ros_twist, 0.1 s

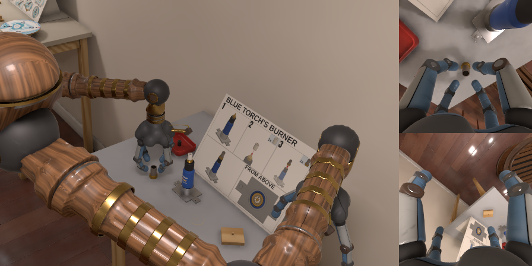R 635 -508 267, 0 0 -100, 0 100 0, 195, tips 0 -110 179, 109 0 179, 0 109 179, -109 0 179. L 630 141 63, 0 0 -100, 9 -100 0, 53, tips 0 36 179, 36 0 179, 0 -37 179, -36 0 179. Base. Camera -116 -928 1107, 54 62 -57, 78 -61 8

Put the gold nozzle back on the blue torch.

right_twist: {linear: {x: 0.000, y: 0.000, z: 0.000}, angular: {x: 0.00, y: 0.00, z: 0.00}}
right_gripper: {position: 0.195}
right_thumb: {thumb_x: 0.000, thumb_y: 0.000, thumb_z: 0.000}
right_index: {index_x: 0.000, index_y: 0.000, index_z: 0.000}
right_middle: {middle_x: 0.000, middle_y: 0.000, middle_z: 0.000}
right_ring: {ring_x: 0.000, ring_y: 0.000, ring_z: 0.000}
left_twist: {linear: {x: -0.002, y: 0.003, z: -0.078}, angular: {x: 0.00, y: 0.00, z: 0.00}}
left_gripper: {position: 0.044}
left_thumb: {thumb_x: 0.000, thumb_y: -0.014, thumb_z: 0.000}
left_index: {index_x: -0.011, index_y: 0.000, index_z: 0.000}
left_middle: {middle_x: 0.000, middle_y: 0.011, middle_z: 0.000}
left_ring: {ring_x: 0.011, ring_y: 0.000, ring_z: 0.000}
cmd_vel: {linear: {x: 0.000, y: 0.000}, angular: {z: 0.00}}
